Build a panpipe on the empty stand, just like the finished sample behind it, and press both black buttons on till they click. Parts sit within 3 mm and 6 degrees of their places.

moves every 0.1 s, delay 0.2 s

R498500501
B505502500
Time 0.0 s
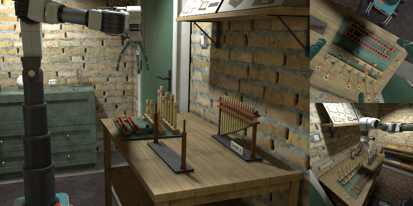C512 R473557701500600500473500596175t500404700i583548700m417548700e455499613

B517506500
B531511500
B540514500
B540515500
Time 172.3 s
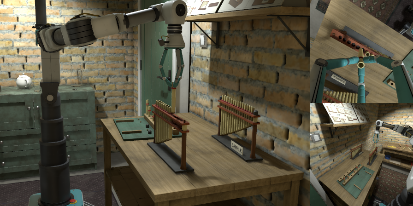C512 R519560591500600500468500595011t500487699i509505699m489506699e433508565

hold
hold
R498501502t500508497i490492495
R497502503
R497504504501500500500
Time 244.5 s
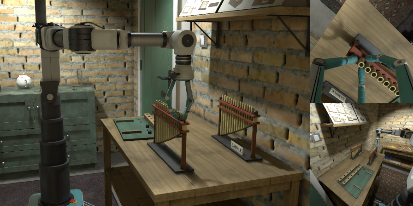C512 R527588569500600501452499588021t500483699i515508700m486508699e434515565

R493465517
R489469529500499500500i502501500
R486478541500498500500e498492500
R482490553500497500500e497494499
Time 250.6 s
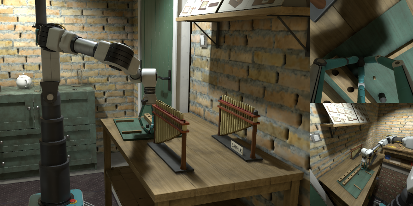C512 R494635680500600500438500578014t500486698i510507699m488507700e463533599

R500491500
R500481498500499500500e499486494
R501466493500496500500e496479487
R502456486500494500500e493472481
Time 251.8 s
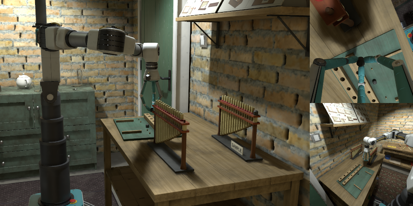C512 R497600668501600501424500565014t500485699i510506699m489506699e456517586

R507469458499483500500
R509480454499481500500
R508488459500483500500
R506494469499486500500
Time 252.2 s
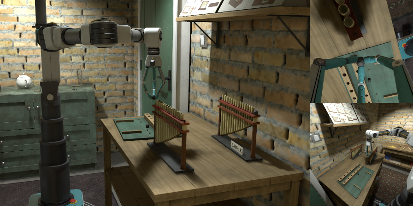C512 R499583657500600500415500552014t500485699i510506699m489506699e450510579

R503497482
R501499492499496500500
hold
hold
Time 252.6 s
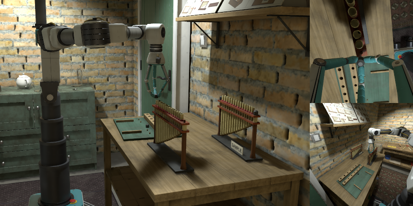C512 R502580645500600500407500538014t500485699i510506699m489506699e444511573

Ri489490495m512491495
hold
R498501500
R498503499
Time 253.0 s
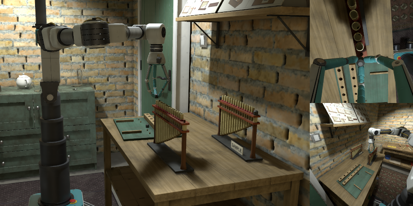C512 R502580644500600500407500536014t500485699i511505699m489506699e444511573

R498506498501500499500
R498507498
R498507498502500499500
R498507498
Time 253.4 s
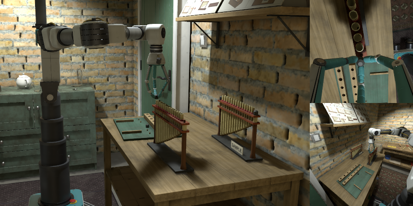C512 R502581644501600500407500536014t500485699i511505699m489506699e443511573

R498507498
R498508498
R498508499
R498508499
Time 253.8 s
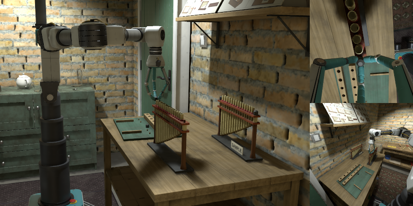C512 R501583643501600502407500536014t500485699i511505699m489506699e442512571

R498508500
R498508500
R499506501
R499504500
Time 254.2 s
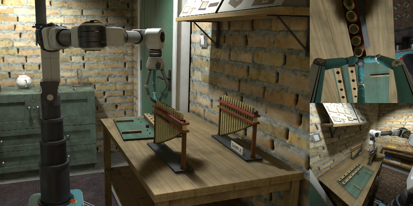C512 R501586642501600502407500536014t500485699i511505699m489506699e441513571

hold
hold
hold
Rt500514496i485489494m516489493
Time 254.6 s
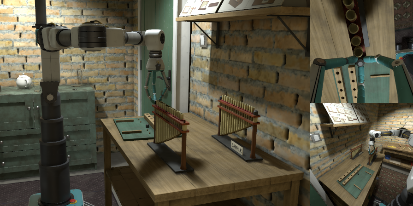C512 R501587642501600502407500536014t500485699i511505699m488506699e441513571

R499502500t500523491i474483487m527482486
R499503500t500529488i467479482m534478481
R499505500t500530487m534478480
R498505501i468478481
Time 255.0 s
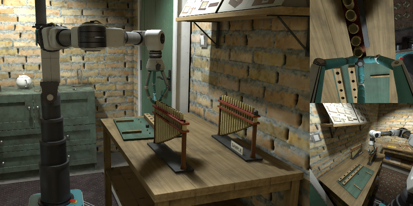C512 R501587642501600502407500536013t500485698i509505699m489506699e441513571

R498505501t500528488
R498505501
R499506500
R499507500
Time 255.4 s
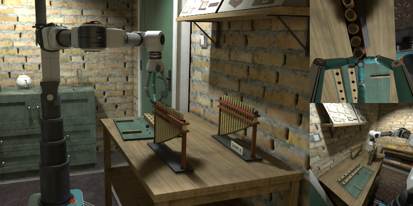C512 R501588642501600502407500537012t500486698i509505699m489506699e441514571

R499508500i470477482m534477480
R499508500
hold
hold
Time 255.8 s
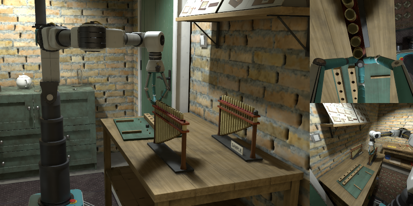C512 R501589642501600502407501536012t500486698i508505698m489506698e441514571

R499504500
R499501500
R499499500i471477484m533475481
R499497500
R499496500
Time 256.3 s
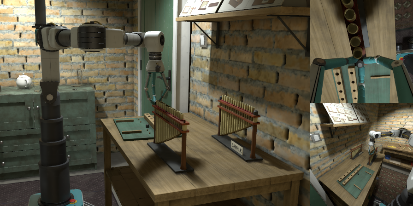C512 R501589642501600502407500536012t500486698i508505698m489506698e441514571

hold
hold
R499497501
Re499496498
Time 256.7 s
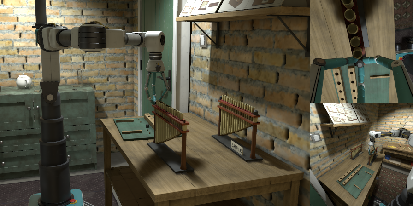C512 R501589642501600502407500536012t500486698i508505698m489506699e441514571

Ri472478483m534475479
hold
hold
R498500501500500500500
hold
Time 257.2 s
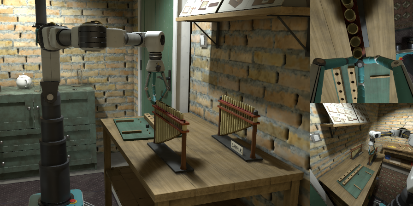C512 R501589642501600502407500537012t500485698i508505698m489506699e441513571

hold
hold
Ri473478484
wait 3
Rt500521492i480484490m524482487
Rt500506498i494495498m507494497
Rt500499500i501500500m499500500
Rt500499500i501501500m499501500
Rt500499500i501501500m499501500
Rt500499500i502501500m499501500
Rt500497500i503501500m498501500
hold
R499501501i504502500m497502500
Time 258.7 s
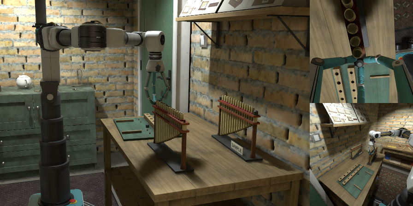C512 R501589642501600502407500536018t500482698i511506699m486507699e441513571

Ri505503500m497502500
R499498501t500500501i504503500m498502500
R499490501500500499500
R499479504t500501501
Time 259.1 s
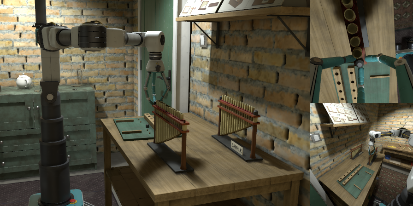C512 R501589642501600502407500537026t500479698i515508699m483509699e441513571

R497471511501501498500t500502499i495498499m505497499
R495468520501503498500t500501500i500500501m501500500
R492474531501504497500
R491485539501506497500m498502501
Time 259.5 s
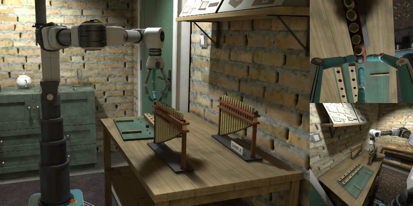C512 R501583643502600502407501537026t500480699i516509699m483509699e442512571

R490502544501506497500
R490518546501507497500e519502518
R489533547501507496500e521506521
R489542549502507496500e521510523
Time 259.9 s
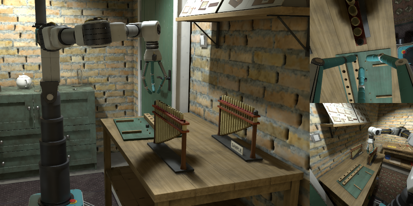C512 R499577655505600503409503542027t500480699i517510700m483510700e446510575

R488547550502507496500
R488548551503507496500
R487548551503507496500
R488548550503507496500
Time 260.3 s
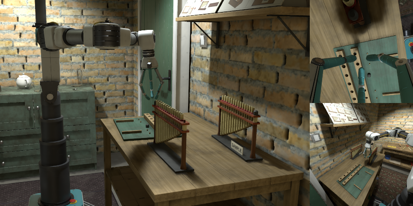C512 R497589670509599504413506549027t500480699i517510700m483510700e454513583

R488548550503507496500
R488549550503507496500e520526538
R488549550503507496500
R489547549503507495500
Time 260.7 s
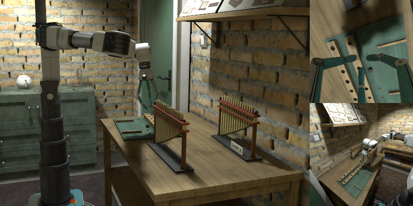C512 R494605686514599505418509556027t500480699i517510700m483510700e462522595

R489544546503507496500
R490539540502506496500
R492530531502504497500
R494521522502503498500
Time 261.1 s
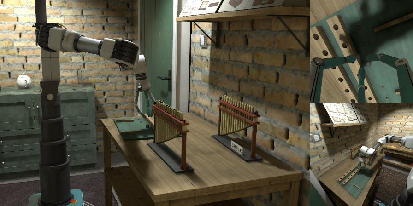C512 R491620702518598506423511563027t500480699i517510700m483510700e468531609

R496512512
hold
hold
hold
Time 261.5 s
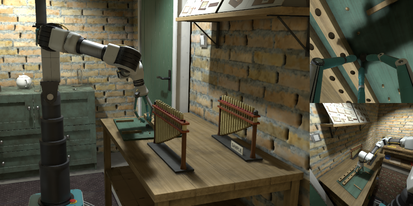C512 R490628710521598507426511566027t500480699i517510700m483510700e470538617

R499502500
R500508501
R500515501
R500519501
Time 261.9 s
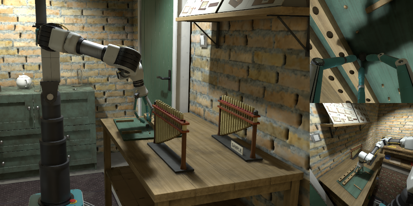C512 R489629711521597507426511566027t500480699i517510700m483510700e470538617

R500519501
R499513501500500499500
hold
hold
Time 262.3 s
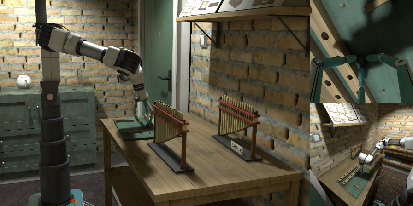C512 R490634711521597507426511566027t500480699i517510700m483510700e469541617

Rt500503500i497498500m503498500
Rt500505500i495497500m505497500
Rt500505500i495497500m505497500
Rt500505500i495497500m505497500
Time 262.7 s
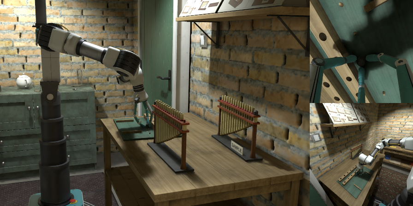C512 R490635711522597507426511566023t500482699i516509700m485509700e469542618

Rt500501500i498499499m501499499
Rt500504498i493496497m507496497
Rt500508497i488494495m512493495
Rt500511496i485492494m515491494
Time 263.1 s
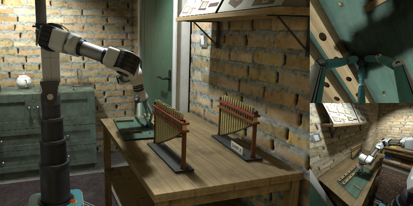C512 R490635711522597507426511566017t500485700i513507700m487508700e469542618

hold
hold
R500492500
R500482498e502485493
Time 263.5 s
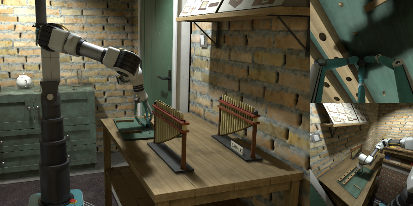C512 R490635711522597507426511566014t500486699i511506699m488507699e469542618

R503471489e501477485
R505465479500501501500
R509460466500502502500
R512458456499502503500
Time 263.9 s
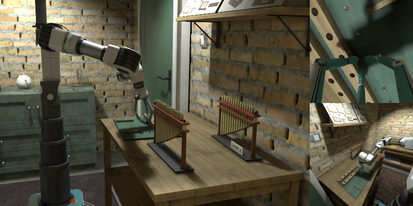C512 R490630710522597507426512566014t500486699i511506699m488507699e469539616

R513457449
R514456447499502503500
R514456447
R514456447499502503500
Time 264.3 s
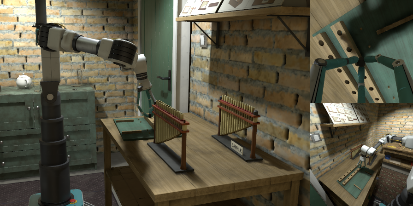C512 R494615695520598507427510568014t500487699i511506699m488507699e466530603

R514456446e473470458
R514456447499502503500
R514456447499502503500
R514456446499502503500
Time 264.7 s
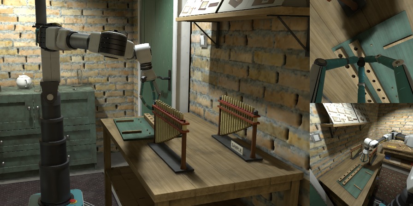C512 R499601677517598506428508569014t500487699i511506699m488507699e458521588

R515457446499502502500
R514460445499502502500
R515466443499502503500
R516473439499502503500
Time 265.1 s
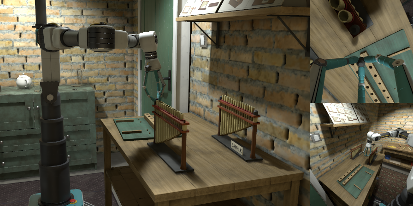C512 R504587659514599505430506571014t500487699i511506699m488507699e449515577

R517482435498502503500e474493480
R518488433498503503500
R518493433498503503500
R518495432499503503500
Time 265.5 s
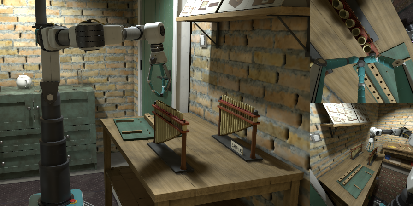C512 R509578639511599504431505572014t500487699i511506699m488507699e440512569

R518496432499502503500
R518496432499502503500
R518496431498502502500
R518496432498502502500
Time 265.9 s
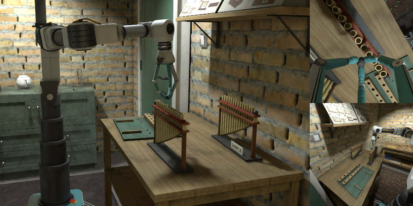C512 R515576616507600503433502574014t500487699i511506699m488507699e433512565

R518496431498503502500
R518497432498503503500
R518497433498503503500e507496506
R517498436498502502500e511494508
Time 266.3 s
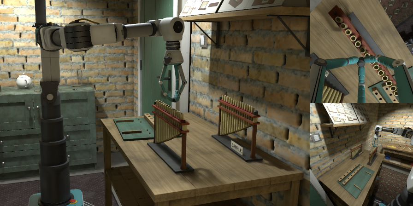C512 R521575594504600502435501576014t500487699i511506699m488507699e431513563

R515504442498502502500
R511512451
R508515465498501501500
R505515476
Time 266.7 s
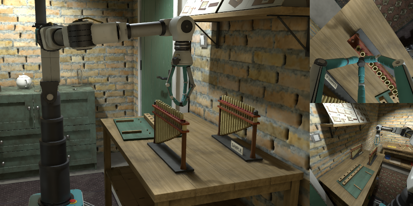C512 R526575575501600501437500577014t500487699i511506699m488507699e433512565

R502510488
R500506495
R499502499
hold
